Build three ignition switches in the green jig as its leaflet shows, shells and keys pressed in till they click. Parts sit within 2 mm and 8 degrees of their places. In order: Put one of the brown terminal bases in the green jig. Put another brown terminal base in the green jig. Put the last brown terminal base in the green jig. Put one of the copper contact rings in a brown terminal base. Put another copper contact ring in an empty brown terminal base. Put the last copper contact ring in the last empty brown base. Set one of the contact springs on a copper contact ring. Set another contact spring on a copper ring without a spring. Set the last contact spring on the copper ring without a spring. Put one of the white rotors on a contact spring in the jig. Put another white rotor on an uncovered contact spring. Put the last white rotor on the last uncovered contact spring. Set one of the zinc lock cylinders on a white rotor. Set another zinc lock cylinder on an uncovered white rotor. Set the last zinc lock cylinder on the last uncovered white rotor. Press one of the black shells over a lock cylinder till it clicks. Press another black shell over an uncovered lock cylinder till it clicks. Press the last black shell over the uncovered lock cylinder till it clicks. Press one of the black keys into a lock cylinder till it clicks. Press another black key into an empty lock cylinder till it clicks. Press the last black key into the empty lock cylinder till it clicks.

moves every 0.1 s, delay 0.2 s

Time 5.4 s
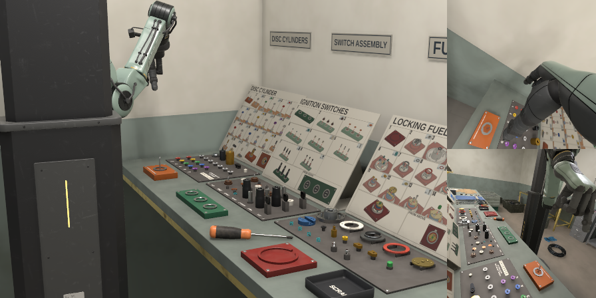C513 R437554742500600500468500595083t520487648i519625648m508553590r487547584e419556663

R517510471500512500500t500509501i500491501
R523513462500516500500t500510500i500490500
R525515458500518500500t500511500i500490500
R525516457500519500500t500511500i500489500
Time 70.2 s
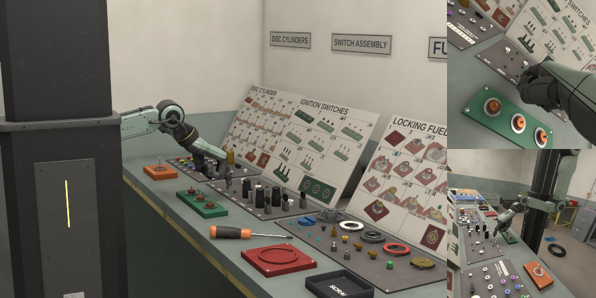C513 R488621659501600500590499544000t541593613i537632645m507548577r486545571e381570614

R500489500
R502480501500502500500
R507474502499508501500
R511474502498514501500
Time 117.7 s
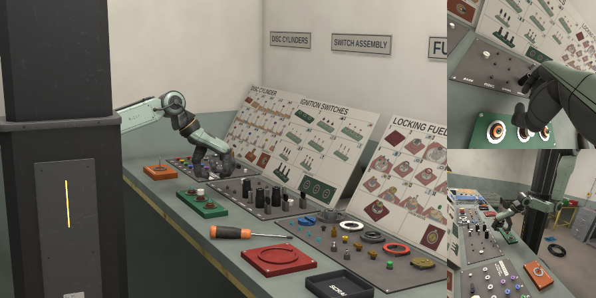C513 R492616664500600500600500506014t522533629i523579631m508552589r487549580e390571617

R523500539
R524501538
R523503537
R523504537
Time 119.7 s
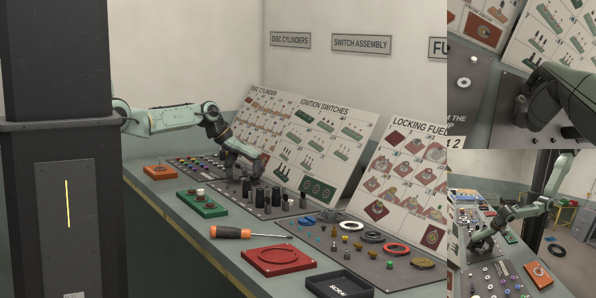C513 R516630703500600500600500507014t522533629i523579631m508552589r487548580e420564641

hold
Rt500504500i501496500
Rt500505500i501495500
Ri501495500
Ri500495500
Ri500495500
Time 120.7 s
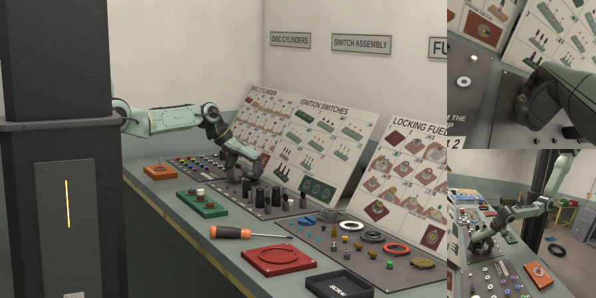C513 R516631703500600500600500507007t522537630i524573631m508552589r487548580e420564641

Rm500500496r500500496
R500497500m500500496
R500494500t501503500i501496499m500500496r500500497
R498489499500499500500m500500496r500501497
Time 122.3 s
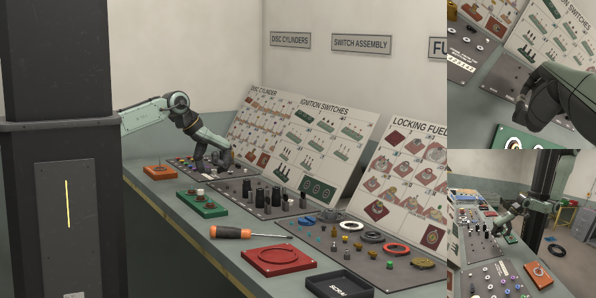C513 R492617680500600500596500529006t523537629i524572631m508553578r487550569e391571618

R476505477500493501500
R484505485
R493503494
R499501499499499500500
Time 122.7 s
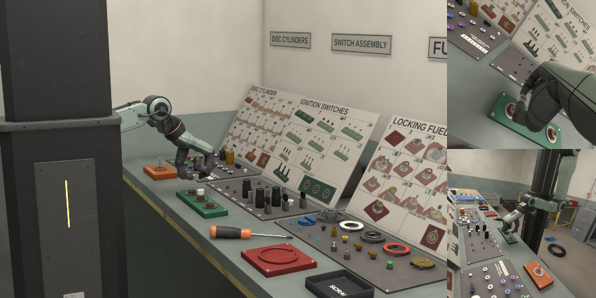C513 R477618666500600500591500541006t523537629i524572631m508553578r487550569e376570609

hold
R500500500500500501500
hold
R500500500
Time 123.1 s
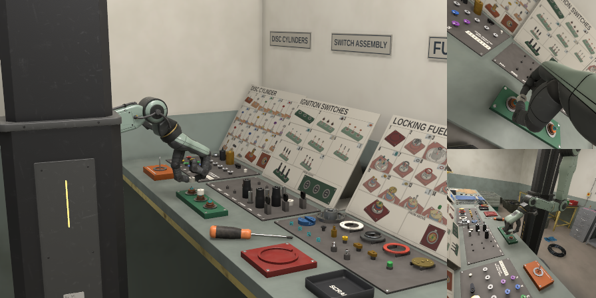C513 R476619665501600500590500543006t523537629i524572631m508553578r487550569e374569608

R500503500500499500500
R500508500500497500500
R501509500
R501507500
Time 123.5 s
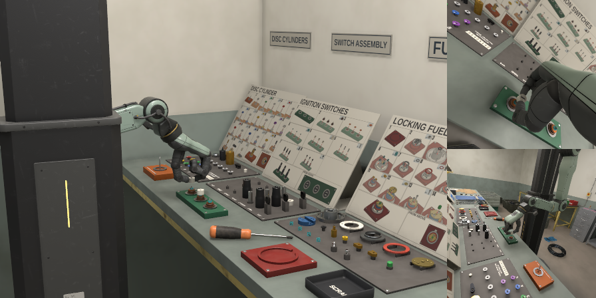C513 R475619665500600500590500543006t523537629i524572631m508553578r487550569e374569609

R500505500
R499505500
hold
R500501500
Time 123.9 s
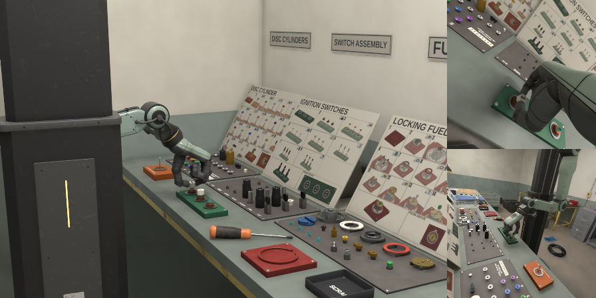C513 R476623665500600500589500545006t523537629i524572631m508553578r487550569e374569609

hold
hold
hold
hold
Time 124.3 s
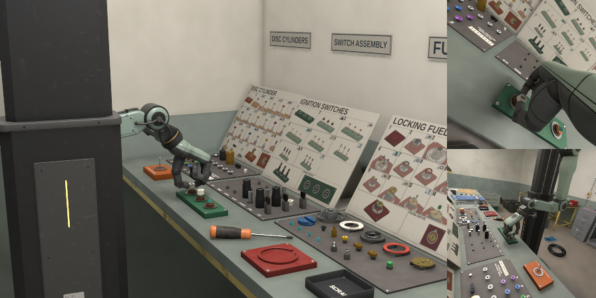C513 R476624665500600500589500545006t523537629i524572631m508553578r487550569e374569609

hold
R500500500500499500500
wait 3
Rt500502499i500498499
Rt499500500i500499500
Rt500499500i500501500
hold
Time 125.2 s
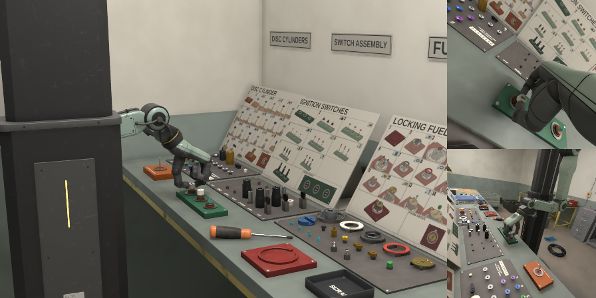C513 R476624665500600500589500546007t523537629i524572631m508553578r487550569e374569609

Rt500499500i500501500
Rt500498500i500502500
Rt500494502i499505500
Rt500495500
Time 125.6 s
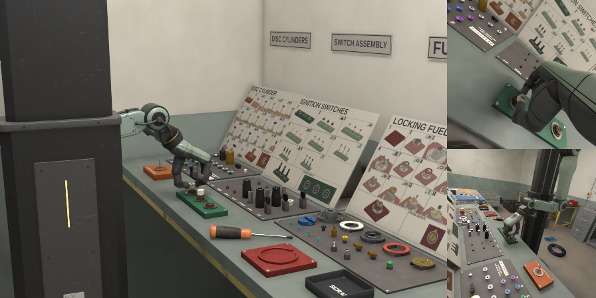C513 R476624665500600500589500546008t522536629i524573631m508553578r487550569e374569609

Rt500499500i499504500m500499505r500499505
Rt500502499m500500507r500499507
R500496500m500500507r500498507
R500489500m500500506r500499505
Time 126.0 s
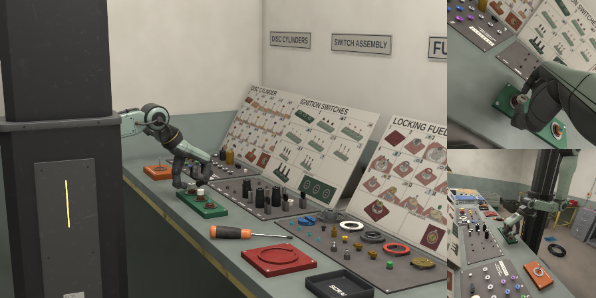C513 R476624665500600500589500546016t522531629i523578631m508553579r487550570e374569609

R500481500m500500505r500499503
R500476500r500500502
R500480500m500500502
R500491500r500500501
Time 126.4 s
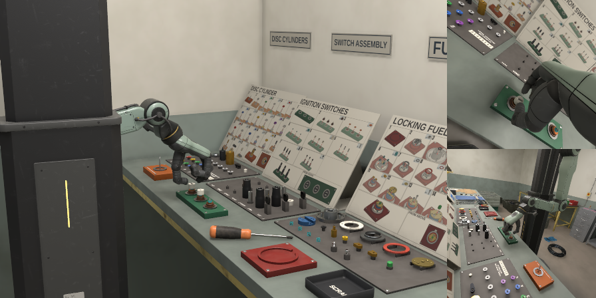C513 R476620665500600500589500546014t522533629i523579631m508553587r487548578e374569609

R500498500
hold
hold
Rt500500501i499501502
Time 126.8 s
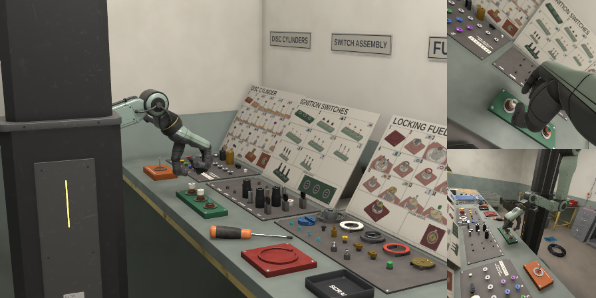C513 R476614665500600500589500546014t522533629i523579631m508552590r487548580e374569609

Rt501493510i498510512
Rt501478519i497527519
Rt499464518i497537515
Rt497464509i499532505
Rt497476500i500515499
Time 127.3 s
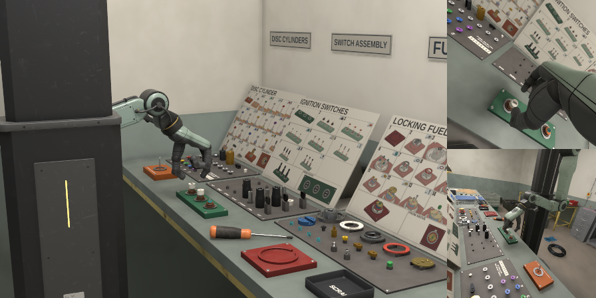C513 R476614665500600500589500546038t523519644i520599648m508552590r487548580e375569609

Rt498489498i500507498
Rt499495499i500503499
hold
hold
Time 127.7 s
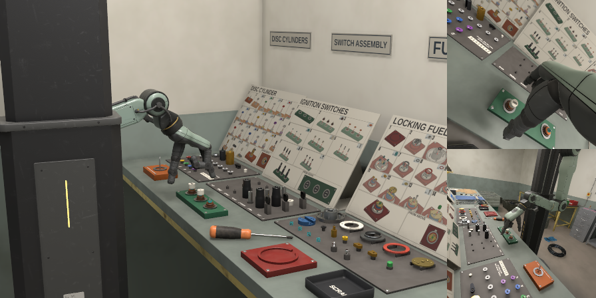C513 R476614665500600500589500546080t520489648i519623649m508552590r487548580e375569609

R505494498500498499500t500503501i500497501
R512488497499494499500t500507501i500494501
R520488495498489499500t500510501i500491501
R526492493498486499500t500510500i500490500
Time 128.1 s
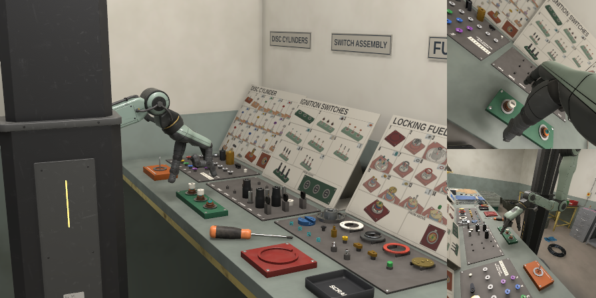C513 R476613664500600500588500547082t519487648i519624649m508552590r487548580e375569610

R529495493498485499500t500510500i500490500
R529496493498485499500t500510500i500490500
R529497492498485498500t500511500i500490500
R529498492499484498500t500511500i500489500
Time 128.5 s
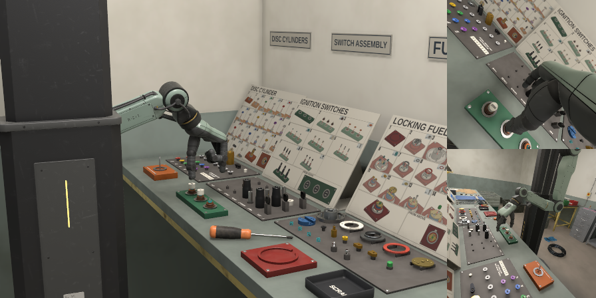C513 R489609661503600497576500566061t520502649i519610650m508552590r487548580e385571616

R529499492499484498500t500511500i500489500
R529499492498485498500t500511500i500489500
R528499492498485498500t500510500i500489500
R528499493499485498500t500509500i500489500
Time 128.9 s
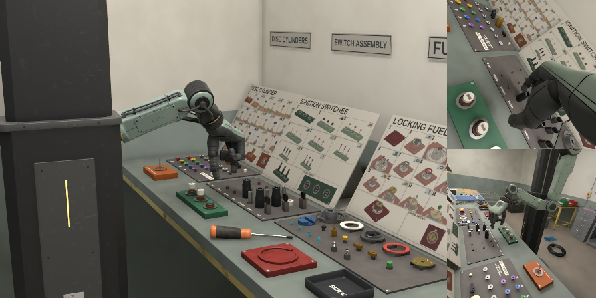C513 R502608658507600496557500582040t520515649i519596650m508552590r487548580e400571619

R528500493499485498500t500509500i501489500
R529500492499485497500t500509500i500494500
R529500492499484497500t500509500i500496500
R528500492499484498500t500503500i500497500
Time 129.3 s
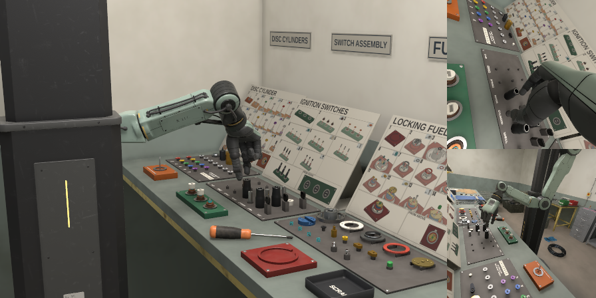C513 R515608655511599496536500593022t519526649i520583650m508552590r487548580e416568620

R528501492500485498500i500499500
R529502491500485497500t500503499i500496499m500500499r500500499
R529503491500485497500t500501500i500499500m500500501r500501500
R528504492500485497500t500502500i500499500m499500500
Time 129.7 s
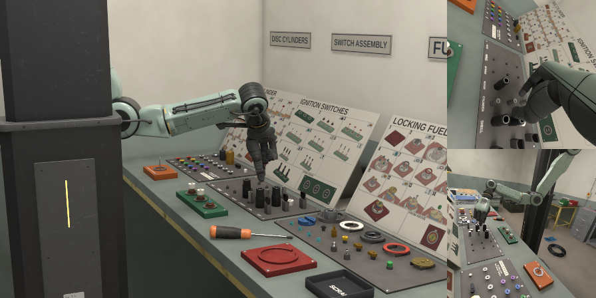C513 R528609651515599499513500599016t519531649i520580650m508552590r487548580e433562619

R526506493500486498500t500504499i500496499m500500498r500500498
R525507493500487498500t500501500i500500501m500501500r500500501
R521511494500489498500t500501500i500499500m501500500r500499500
R515517495500492498500t500504499i500497499m500500498r500500498
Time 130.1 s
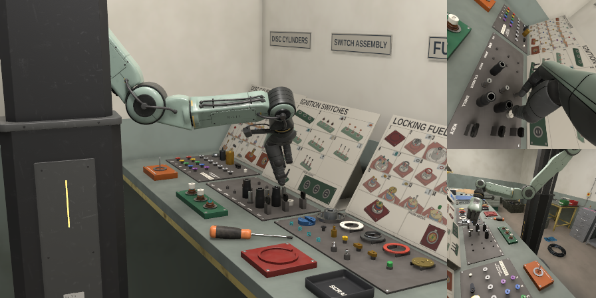C513 R539611648518598502492499600012t520534648i520579650m507552589r487549579e450552617

R508515497500495498500t500499500i499500500m500500501r500500501
Ri500502501r500500501
hold
hold
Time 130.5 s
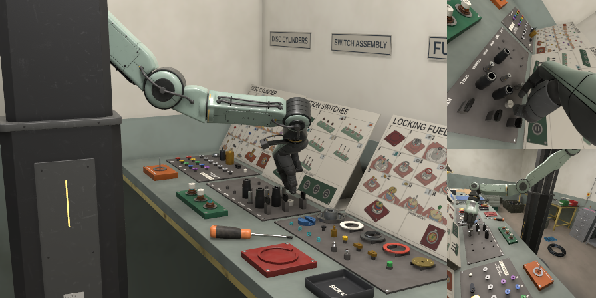C513 R546617646520598505479499598010t520536648i521577650m508552588r487548579e462543616

R499502500
R500510499
R500518499
R500518500
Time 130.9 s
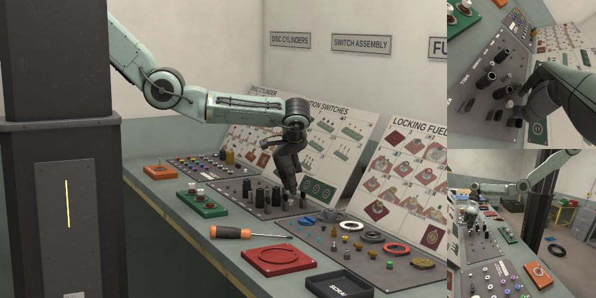C513 R546618646521598505479500598013t519534648i521579650m508553590r487548580e462543616

R500513500
R499508500
R500505500
hold
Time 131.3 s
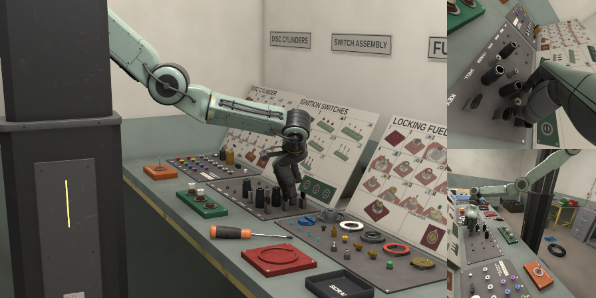C513 R546625646520598505479500598013t519534648i521579650m508553590r487548580e464540616

R500501500
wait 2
Rt500502501i500495500
Rt500504501i500494500
Rt500505500i501493499
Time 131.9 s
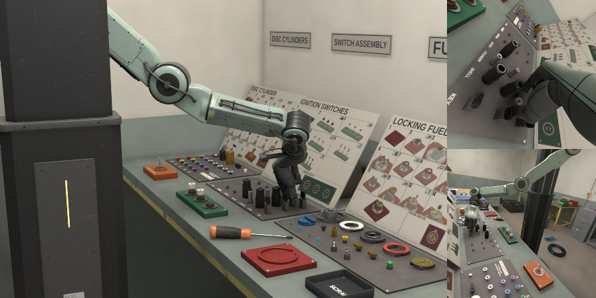C513 R546626646521598505479500598013t519534648i521579650m508553590r487548580e465539616

Rt500506500i501493500
Rt500503500i501496500
Rt501504499i501495499m500500499r500500499
Rt501507497i501493497m500499496r500500496
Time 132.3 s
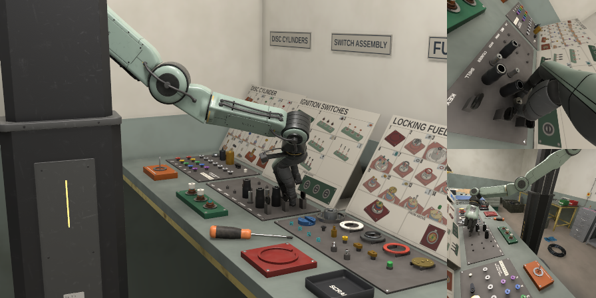C513 R546626646521598505479499598006t519538649i521574651m508553590r487548580e465539616

hold
R500499500t500509498i501491498m500500496r500500496
R500495499m500500496r500500497
R500488500t501508499i501492499m500500496r500500497
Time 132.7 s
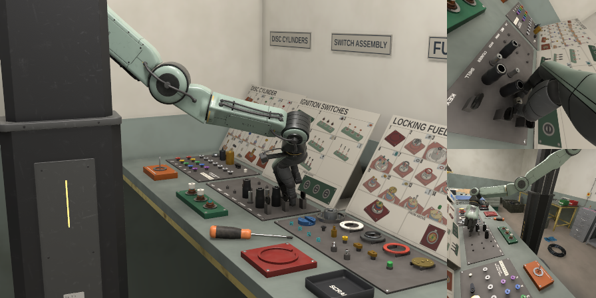C513 R546626646521598505479499598005t520538648i521573650m508552587r487548576e465539616

R499480500500501500500t501506499i501494498m500500496r500501497
R497476500500503500500
R494475499500506500500m500501499r500501500
R492475498500508501500t501507498
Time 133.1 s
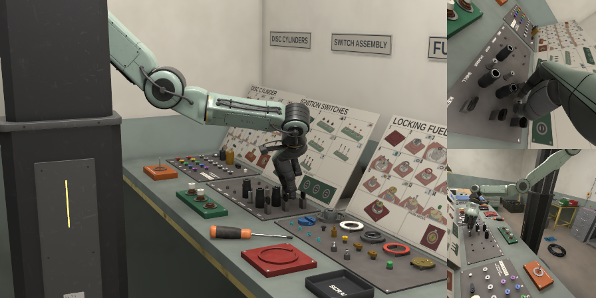C513 R546621646521598505479500598005t519538649i521573651m508552582r487549573e462542616

R490476498500509501500t501508498i501493498r500501500
R487479498500512500500i501492498m500500499r500501499
R484481497500516500500t501509498i501491498r500501498
R482484497500518501500m500500498
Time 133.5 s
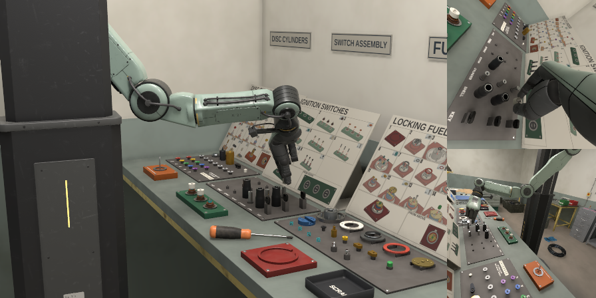C513 R542608645521598502493500600005t519539649i521573650m508553581r487550572e453550616

R481488497500519501500m500500498r500500498
R482492497500519500500t502508498
R482493497500519500500
R482494497500518500500
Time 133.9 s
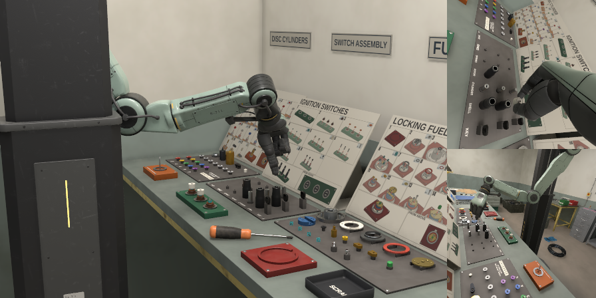C513 R534602643520598496520500598005t519539649i521573651m508553579r487551570e439559616

R482496497500518500500
R482497496500518500500
R482498496500518500500
R482499497500519500500
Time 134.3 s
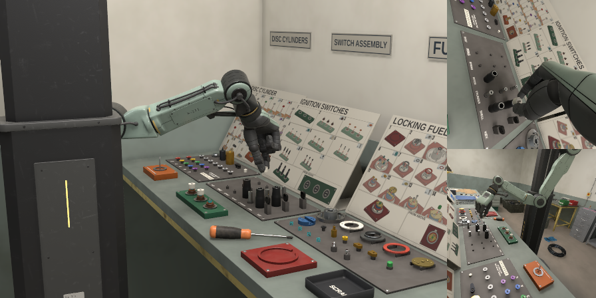C513 R526599642518598491547500588005t520538649i521573651m508553578r487550569e425565617

R483500497499519500500
R482500497499518500500
R482500497500518500500
R482501496500518500500
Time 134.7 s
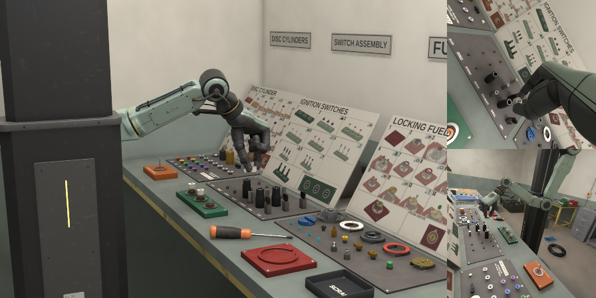C513 R518599640515598486571500571005t520538649i521573651m508553578r487550569e412569618

R482501496499518500500
R483501497499518500500
R483502497500518500500
R483503496500518500500
